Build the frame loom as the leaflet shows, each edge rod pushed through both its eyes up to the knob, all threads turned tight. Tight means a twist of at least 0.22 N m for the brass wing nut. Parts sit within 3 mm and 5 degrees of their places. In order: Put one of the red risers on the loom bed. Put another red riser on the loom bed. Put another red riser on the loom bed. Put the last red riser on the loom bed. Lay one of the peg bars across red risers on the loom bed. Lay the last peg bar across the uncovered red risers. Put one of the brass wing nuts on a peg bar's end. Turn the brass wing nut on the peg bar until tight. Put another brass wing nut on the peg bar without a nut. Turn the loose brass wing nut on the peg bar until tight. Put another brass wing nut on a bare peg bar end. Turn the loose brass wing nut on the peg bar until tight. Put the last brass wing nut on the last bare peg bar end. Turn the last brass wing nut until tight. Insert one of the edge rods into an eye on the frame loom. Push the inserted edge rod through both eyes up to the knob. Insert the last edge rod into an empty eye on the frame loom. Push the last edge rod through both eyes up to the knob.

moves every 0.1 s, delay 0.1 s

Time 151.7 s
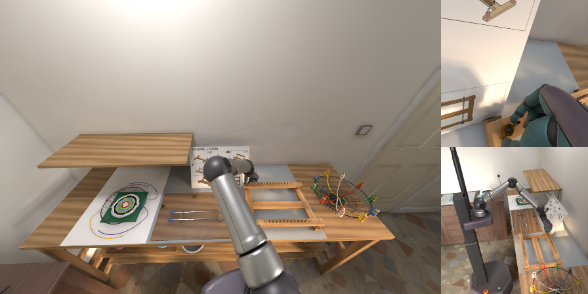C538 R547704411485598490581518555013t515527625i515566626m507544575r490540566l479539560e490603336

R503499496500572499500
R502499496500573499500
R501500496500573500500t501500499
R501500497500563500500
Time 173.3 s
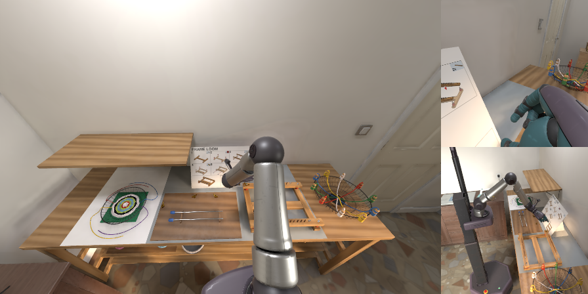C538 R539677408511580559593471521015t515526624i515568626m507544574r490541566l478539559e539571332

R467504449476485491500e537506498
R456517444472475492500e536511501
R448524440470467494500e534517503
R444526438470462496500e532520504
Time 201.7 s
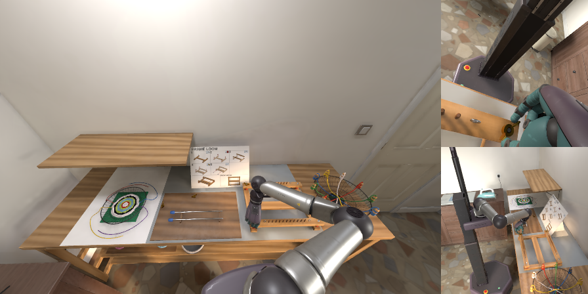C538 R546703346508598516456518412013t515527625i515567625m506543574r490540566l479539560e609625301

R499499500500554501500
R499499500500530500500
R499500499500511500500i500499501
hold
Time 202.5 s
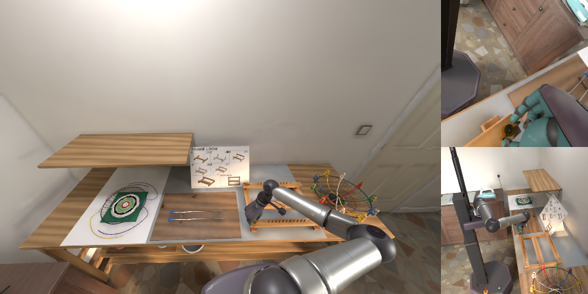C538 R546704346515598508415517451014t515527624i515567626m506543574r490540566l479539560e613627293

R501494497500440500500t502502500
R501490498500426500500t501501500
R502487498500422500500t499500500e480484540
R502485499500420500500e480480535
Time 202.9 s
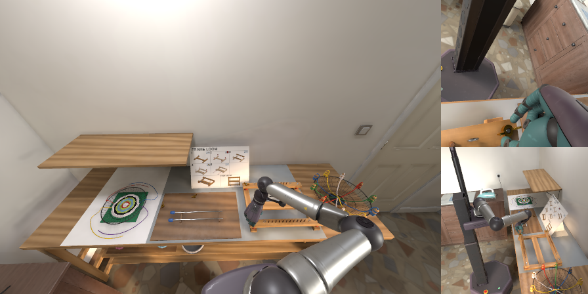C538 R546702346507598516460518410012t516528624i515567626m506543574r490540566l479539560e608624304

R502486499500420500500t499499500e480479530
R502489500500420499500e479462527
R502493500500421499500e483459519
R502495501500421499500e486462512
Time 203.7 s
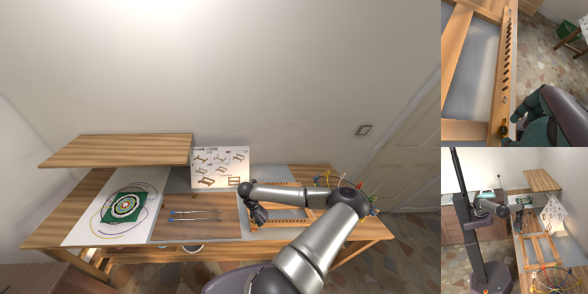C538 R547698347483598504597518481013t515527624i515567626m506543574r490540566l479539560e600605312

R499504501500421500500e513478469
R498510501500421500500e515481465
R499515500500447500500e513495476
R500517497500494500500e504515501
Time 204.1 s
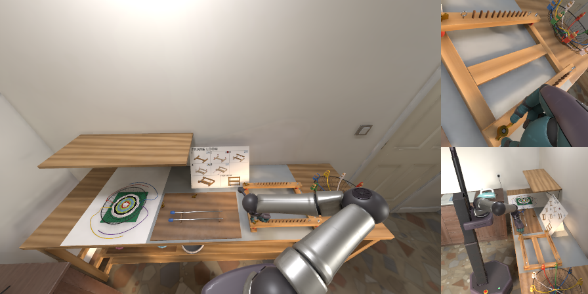C538 R547700347486598488576518563013t515527624i515567626m506543574r490540566l479539560e604599303

R500514497500540500500e496532523
R500509497501568500500e488539534
R500504497500578499500e487539532
R500501495500580499500i500500499e491536523
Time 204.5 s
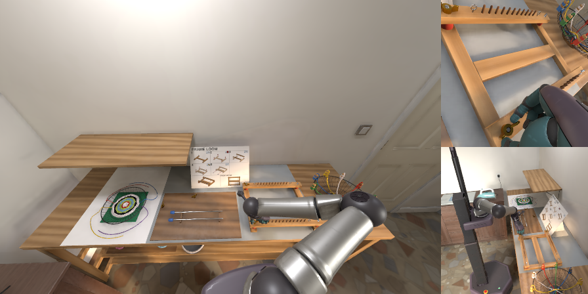C538 R547704347483598494593518532013t514527624i515567626m506543574r490540566l479539560e602609310

R499500495499580499500e495535515
R498500496499580500500e497533508
R498500496499580500500e503530499
R497500497500580500500e507527492
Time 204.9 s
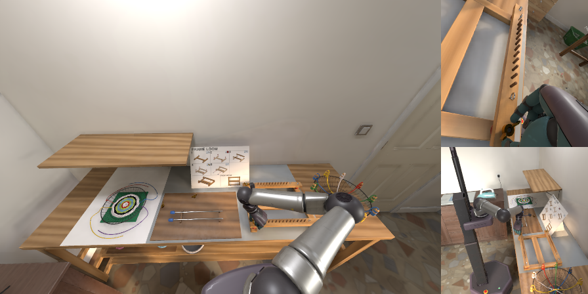C538 R547704346485598510583518447014t514526624i515567625m506543574r490540566l479539560e601619314

R497499497500580500500t502501500
R497499498500580500500e514523478
R497499499500580500500
R497499499499580500500e520520464
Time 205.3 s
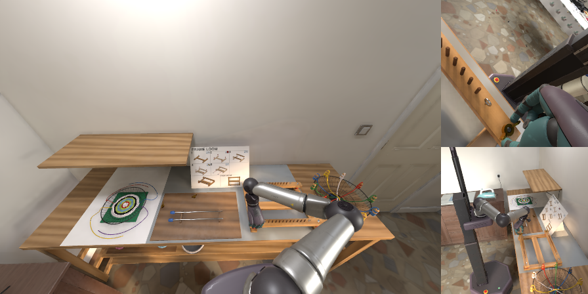C538 R546704346498598518510518402013t515527624i515567625m506543574r490540566l479539560e606627308

R497499500500579500500
R498500500500579500500i499500501
R498499501500566500500e518508458
R499499500500543501500t501502500
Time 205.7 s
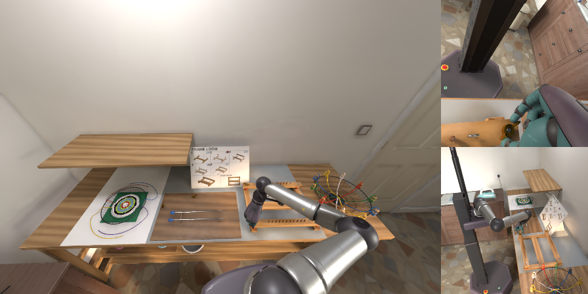C538 R546704346513598512431518430014t515526624i515567626m506543574r490540566l479539560e612630295

hold
hold
Ri500499499
hold
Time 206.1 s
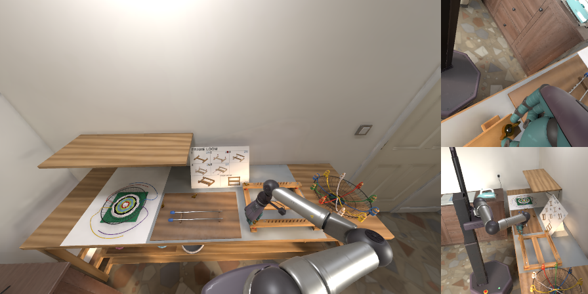C538 R546704347515599508414517451013t515527624i515567626m506543574r490540566l479539560e613632291

R499500498500496500500
R500498498500475500500
R501496497500451500500e488493531
R501492498501432500500t502502500e483489540
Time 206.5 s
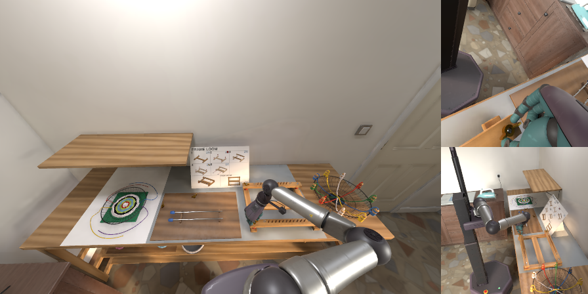C538 R546704346513599511427517434012t515528624i515566625m506543574r490540566l479539560e612631295

R502488498500424500500t501500500e480485542
R502486499500421500500t499499500e480480539
R502486499500421499500e479465536
R502488499500420499500e481458530
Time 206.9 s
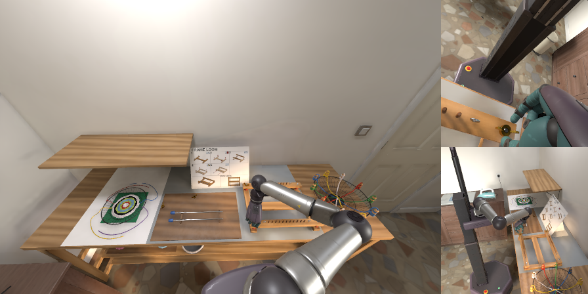C538 R546701346499598518503518402012t515527624i515566625m506543574r490540566l479539560e606625307

R502490500500421499500
R502493500499421499500
R501497501499421500500e493474506
R501499501500421500500
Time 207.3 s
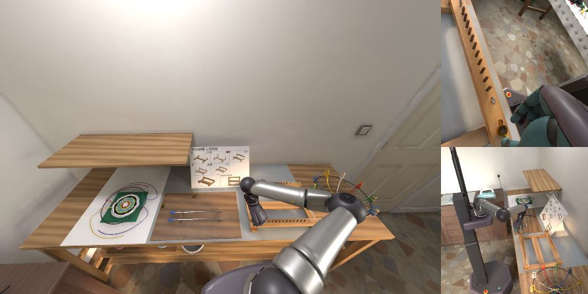C538 R547698346486598511578518440013t515527624i515566625m506543574r490540566l479539560e601612314

R500499502500421500500e502476490
R500500501500421499500
R499502502500421499500e512475474
R499507501500421499500
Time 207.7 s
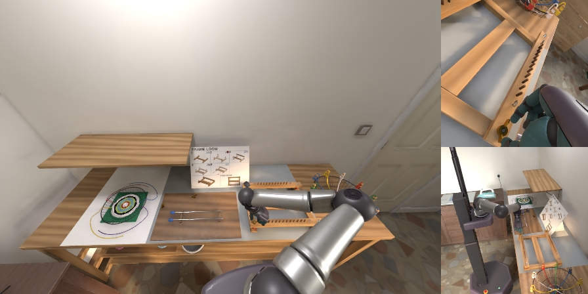C538 R547698347483598496596518523013t515527624i515566625m506543574r490540566l479539560e602604309

R498512500500429500500e515485467
R499516498500470500500e508504488
R500516497501518500500e500526512
R500513497501557500500e492538530
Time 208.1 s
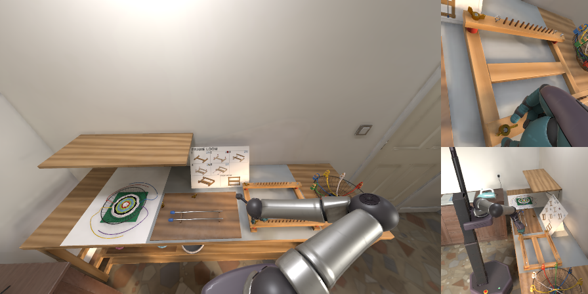C538 R546702347487598488575518564013t515527624i515566625m506543574r490540566l479539560e605603304

R500507497500574500500e488541532
R500503496500578500500e489538526
R499500495499579500500e492535518
R499500495499579499500t501500500e490518516
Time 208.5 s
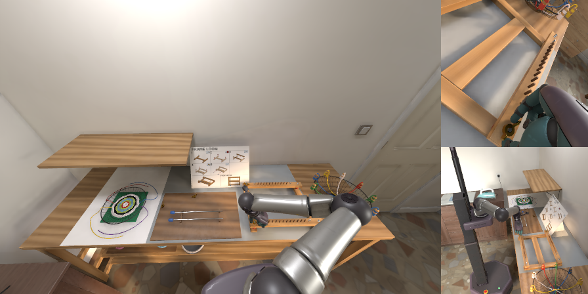C538 R547704346482598503598518488013t514527624i515566625m506543574r490540566l479539560e602616312

R498500496499580499500
R497499497500580499500t501500500i500501501
R497498497500580500500
R497499498500579500500e514520481
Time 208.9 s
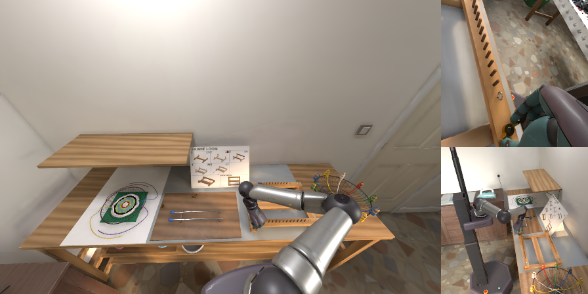C538 R546704346491598515551518416013t515527624i515567626m506543574r490540566l479539560e602619313

R497500498500579501500
R497500499500579500500e520519468
R497499500500579500500t501501500
R497499500500579500500i499500499e521513458
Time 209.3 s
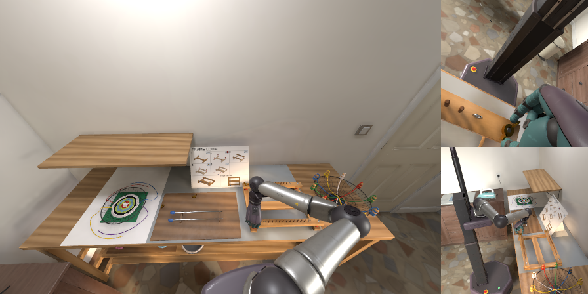C538 R546704346506598517467518407014t514526624i515567626m506543574r490540566l479539560e608625304

R498499501500575501500
R498500500500555501500
hold
R499500499t502501500
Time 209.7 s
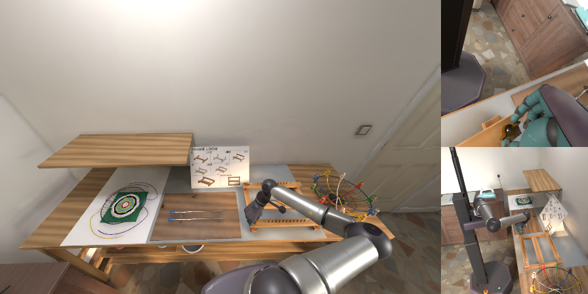C538 R546704347515599508416517449014t514527625i515567625m506543574r490540566l479539560e613628293

hold
Rt502502500
hold
R500498498500487500500
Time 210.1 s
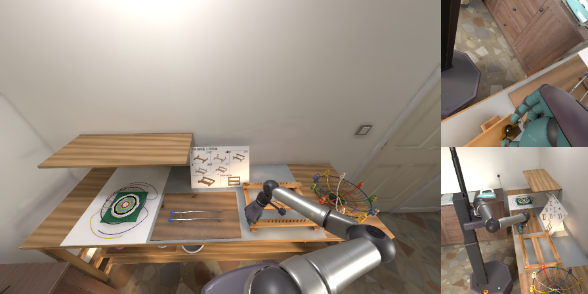C538 R546704346515599508415517451013t515527625i515567625m506543574r490540566l479539560e613628292

R501497498500463500500t502502499e491500522
R501494498500440500500
R501490498500427500500
R502487498500422500500t499499500e480483540
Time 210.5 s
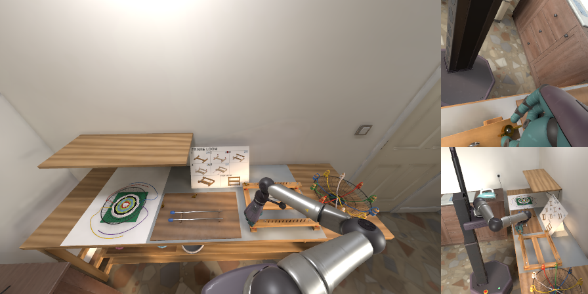C538 R546703346508598515450517415011t517529624i515567625m506543574r490540566l479539560e609626301

R503485498500421500500e479481535
R503486499500420500500e482479529
R502488500500420499500e479462527
R502491501500420499500e481458521
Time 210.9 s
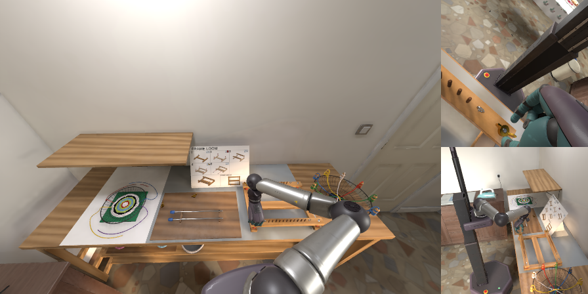C538 R547698346493598517535518408012t516528624i515567625m506543574r490540566l479539560e603618311

R502496501500421499500e485462513
R502498501500421499500e492471503
R501499501500421500500
R500500501500420500500e504475485
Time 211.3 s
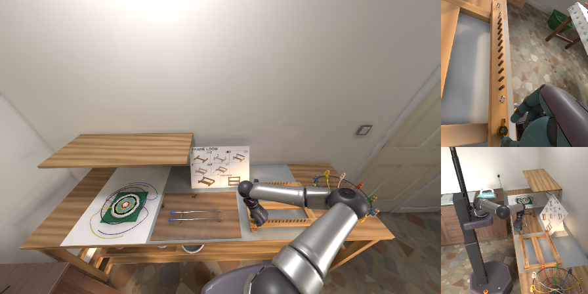C538 R547698347483598506594518470012t515528624i515567625m506543574r490540566l479539560e600607313

R499501501500420500500
R499504501500420499500e513477470
R498509501500421499500e515480466
R499514500e511495478
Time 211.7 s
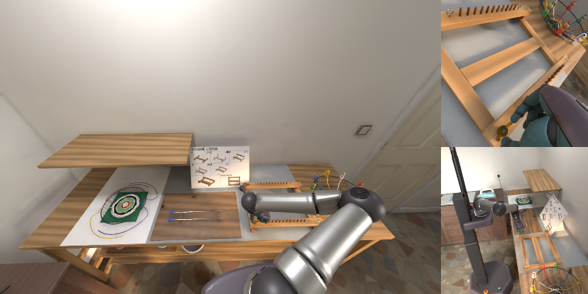C538 R547699347485598490582518555012t515528624i515567625m506543574r490540566l479539560e603599305

R500517498500495500500e502515503
R500515497501540500500e495532524
R500510497501568500500e490540533
R500504496500577500500e489540529
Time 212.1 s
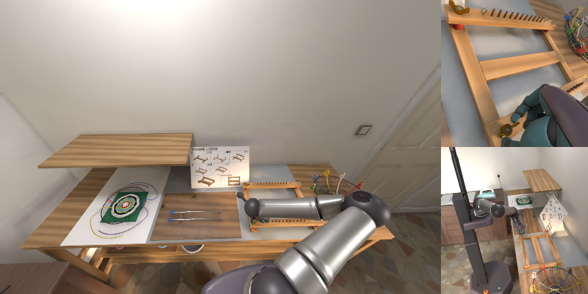C538 R547704347484598493589518542013t515527624i515567625m506543574r490540566l479539560e603606308

R500501496500580500500e490536523
R499500495499581500500e494534515
R498500496499581499500t501500501i500500501e498534508
R498500496499581500500
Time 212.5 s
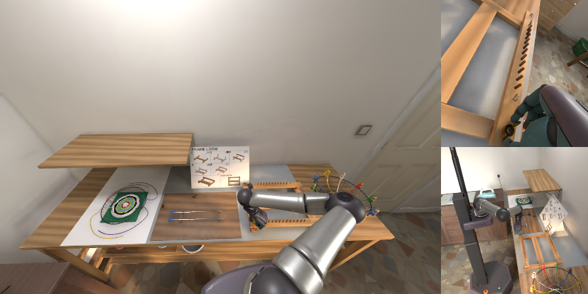C538 R547704346484598508588518457013t514527624i515567625m506543574r490540566l479539560e601617314

R497500497499580500500
R497499497500580500500i500499500e511525484
R497499498500579500500t502501500
R497499499500580500500i500499499
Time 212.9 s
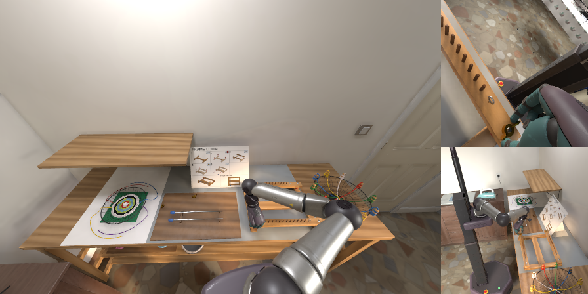C538 R546705346496598518521518404014t515526625i515567626m506543574r490540566l479539560e604626310

R497500499500580500500e520519464
R497499500500580500500t502501499
R498499501500579501500
R498499501500566501500e517509459
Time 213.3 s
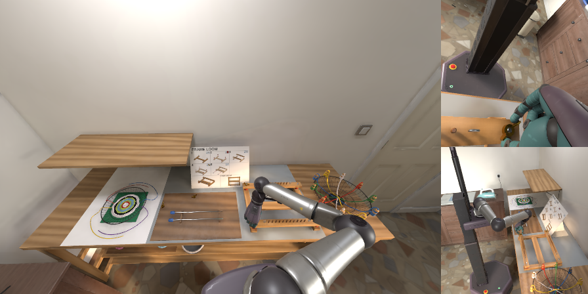C538 R546704346512598514438518423014t515526624i515567625m506543574r490540566l479539560e610630298

R499499500500542501500
Rt502501500
R500499499501506500500
Rt502502500
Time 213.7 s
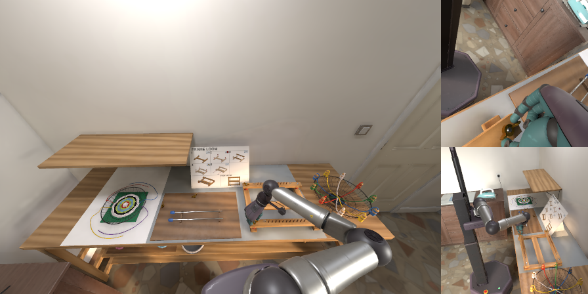C538 R546704347515599508415517451013t515527624i515567625m506543574r490540566l479539560e613632291

hold
hold
R500498498500475500500
R501496497500450500500i499499500e488494531
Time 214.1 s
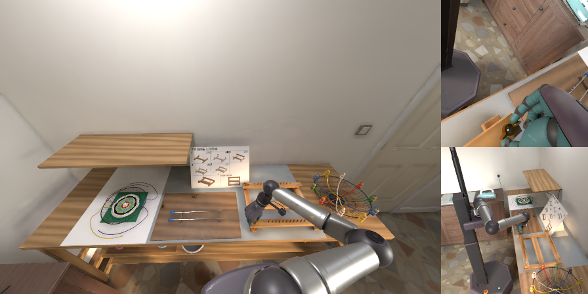C538 R546704347515598509417517448012t515528624i515566625m506543574r490540566l479539560e613632292

R501491497500429500500e482488543
R501488498500423500500t500499500i500501500e480484543
R502485499500421499500t499499500e480478540
R502485499500420499500t498500500i500499500e480470536
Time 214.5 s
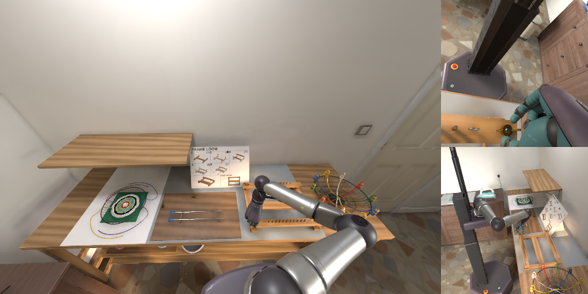C538 R546701346503598518481518404013t516527624i515567625m506543574r490540566l479539560e607627305

R502488499500420499500t500506499i501494499m500500499r500500499l500500499e478455532
R502490500499420499500t500501500i500498500m500501500r500500501l500501500e479450526
R502495500499421499500t501508498i501493498m500500499r500500499l500500499e485457516
R502496501499421499500t499498501i499502501m500500501r500500501l500500501e490468507
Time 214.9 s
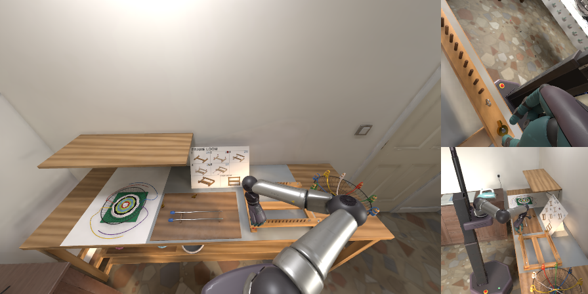C538 R547698346489598514564518425007t516531624i516563625m506544574r490540566l479539559e601613313

R501498501499421500500e498474497
R500499502500420500500t499496501
R500500501500420500500i500501500e506474481
R499502501500420499500
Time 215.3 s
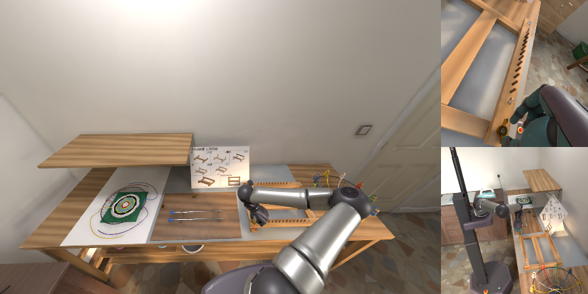C538 R547698347482598500598518503010t515529624i515565626m506543574r490540567l478539560e601604311

R498507501500421499500e515479468
R498512500500429500500e514485468
R499516499500469500500e509505488
R500516497501516500500e500523512
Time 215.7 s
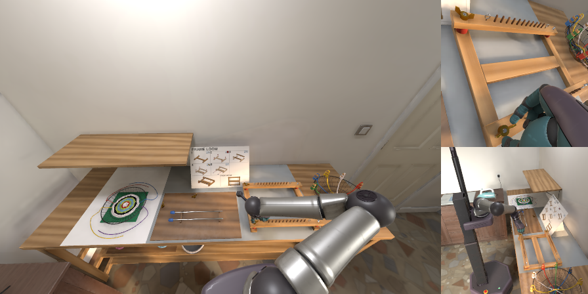C538 R547701347488598487568518571010t515529624i515565625m506544574r490540567l478539560e605599303

R500512497501554500500e491537530
R500507497500571500500e490538531
R500503496500575500500e491537525
R500501495500576500500e493535518
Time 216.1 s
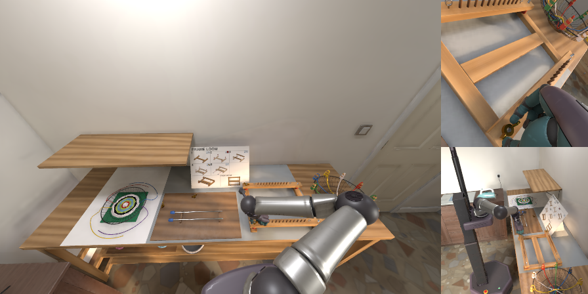C538 R547704347482598498597518514011t514528624i515565625m506544574r490540567l478539560e602610311

R499500496499576499500e495532513
R499500496499576499500t501501500i499500500e498524507
R498500497499576500500t502501500e500511502
R498499497500576500500
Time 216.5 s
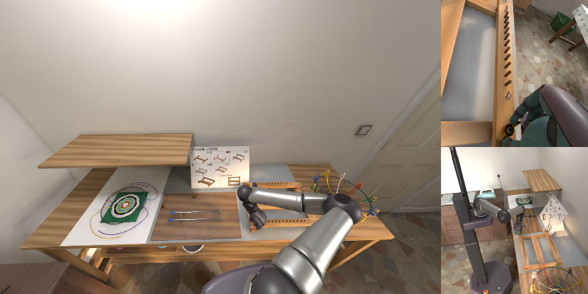C538 R547705346487598511575517436011t514528624i515565625m506544574r490540567l478539560e601619314

R497499497500576500500
R497499498500576500500
R497500499500576500500t502501500e518515474
R497500500500574500500
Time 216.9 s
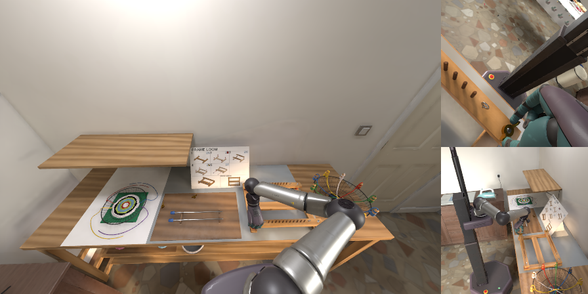C538 R546705346500598518501518402011t513528624i515565625m506544574r490540567l478539560e605622309

R497500500500566500500t503502500e519515467
R498499500500554501500t504502500
R498499500500535501500t506503500
Rt508503500
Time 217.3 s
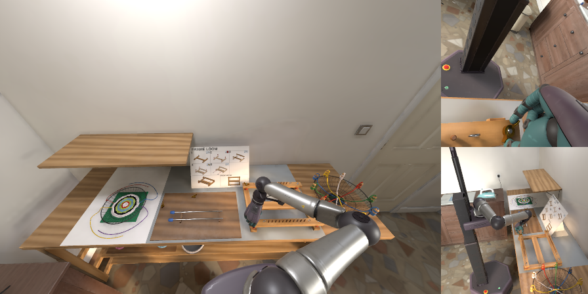C538 R546704346511599514441517421012t509527624i516565626m506544574r490540567l478539560e610625300

Rt510503500
Rt511504500
Rt512504500
Rt514504499i498500500
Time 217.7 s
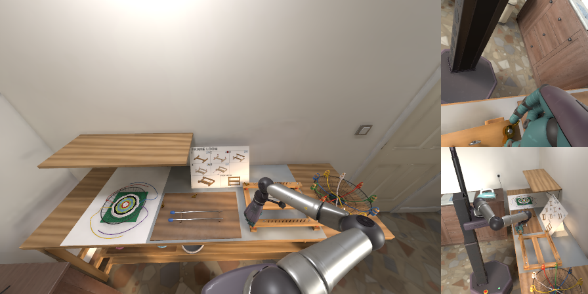C538 R546704346511599513437517424012t509527624i516565626m506544574r490540567l478539560e610625299

R500500499500494500500t515501499i498504500
R500500499500481500500t515501499
R501500499500466500500t515501499i498505499
R501499498501455500500e488494524
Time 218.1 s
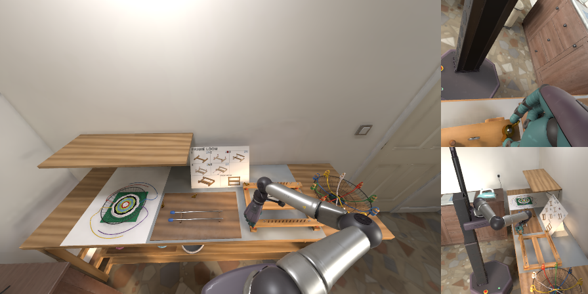C538 R546704346508599515451517414012t516528624i515566625m506544575r490540567l478539560e609625302

R502497498501452500500t511500500i497505500
R502493498500455500500t502500500i499502500
R502492499500466499500t495506499i501493499m500500498r500500498l501500499
R500494499500480500500t494514497i503484497m500500497r500500497l501500497
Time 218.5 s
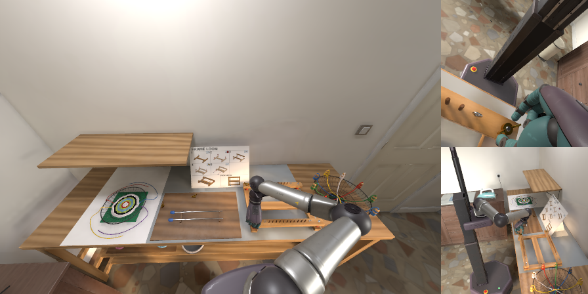C538 R546703346500598517499517402013t522528624i515569625m506544574r490540566l479539560e605621309

R499497499500491500500t496519494i504479494m500500497r500500497
Rt496493502i499505502m500500502r500500501l500500501
Ri498512503m500500502l500500502
hold
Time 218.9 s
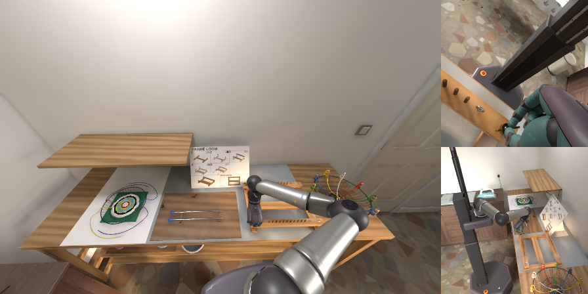C538 R546702346498599517507517402007t516532624i516563625m507543574r490540565l479539559e604620310

R499498500m500500501
R496488502500498499500t500498500e497497504
R491479505501493499500t500505500i500496501
R482478510501481497500
